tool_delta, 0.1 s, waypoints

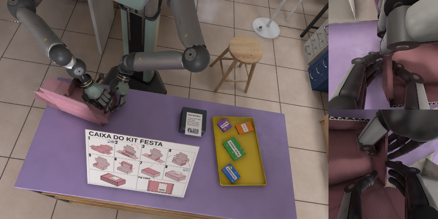R -180 989 491, 37 89 -27, 86 -44 -25, 22, tips 0 -21 145, 23 14 146, 0 19 147, -23 19 146. L -148 1039 521, -32 75 -59, -91 -7 40, 13, tips 0 23 145, 23 -7 147, 0 -7 147, -23 -7 147. Base. Camera 1899, 9 89 44, 99 -10 0

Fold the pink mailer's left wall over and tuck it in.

R499497493500499499499t500500500i500503500m500500500r500500500 L500500500501500499487t500486495i500507497m500507497r500504497 B500500500
